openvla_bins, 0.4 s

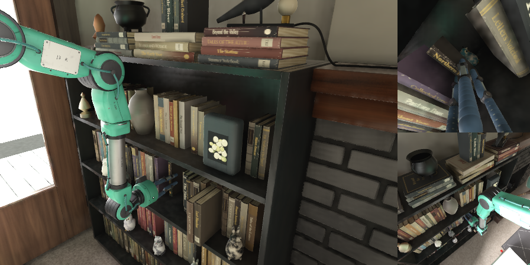R -122 218 1177, 62 -23 75, 79 23 -57, 32. Camera 715, 1 -93 -36

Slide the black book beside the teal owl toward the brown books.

100 136 101 128 133 131 43
